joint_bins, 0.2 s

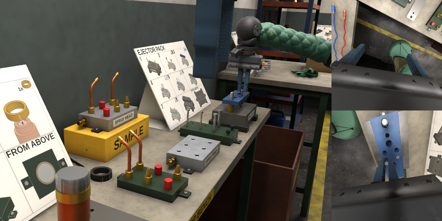R joints 137 82 -117 130 -73 101 -32, 516 -438 133, 0 0 -100, 98 -17 0, 10. L joints 148 73 -109 115 -59 116 -134, 515 451 352, 0 0 -100, 0 -100 0, 110. Torso joints 505. Camera 465 835 403, 25 -93 -28, -96 -27 4

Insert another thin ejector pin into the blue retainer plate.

124 129 127 130 125 126 128 1 128 128 128 128 128 128 128 255 128
